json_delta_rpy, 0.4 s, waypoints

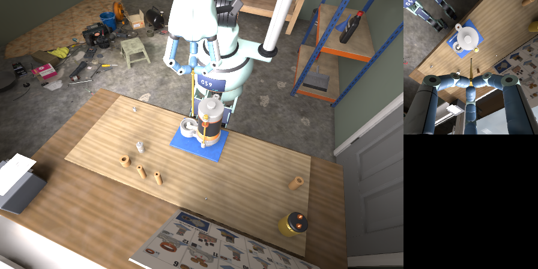R 447 69 1162, 1 0 -100, 94 35 1, 7, tips 0 -11 132, 10 6 132, -10 6 132. Base. Camera 782 206 1438, -54 -17 -82, -36 93 4

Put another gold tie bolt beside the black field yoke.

{"arm": {"position": {"x": -42.4, "y": 15.0, "z": 14.2}, "rotation": {"roll": 0.0, "pitch": 0.2, "yaw": 47.3}, "grip": 0.00, "thumb": {"thumb_x": 0.0, "thumb_y": 6.0, "thumb_z": -4.1}, "index": {"index_x": -8.9, "index_y": -4.9, "index_z": -6.4}, "middle": {"middle_x": 8.9, "middle_y": -4.9, "middle_z": -7.0}}}
